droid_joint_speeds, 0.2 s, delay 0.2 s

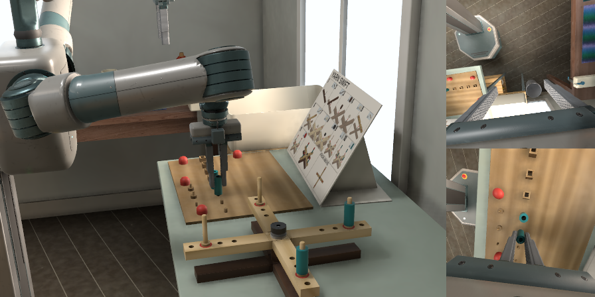R joints 103 25 -111 119 -87 71 1, 493 -70 50, 0 0 -100, 100 1 0, 21. L joints 2 118 13 103 121 -97 18, 425 542 345, 0 0 -100, 0 100 0, 128. Torso joints 624. Base. Camera 267 -1494 673, 16 93 -34, 98 -18 -4

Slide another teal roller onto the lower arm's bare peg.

[0.25, 0.31, 0.11, -0.01, 0.31, 0.21, -0.36, 0.92, -0.01, 0.00, 0.00, 0.01, 0.00, 0.01, 0.01, 0.00, 0.006, 0.000, 0.000, 0.00]
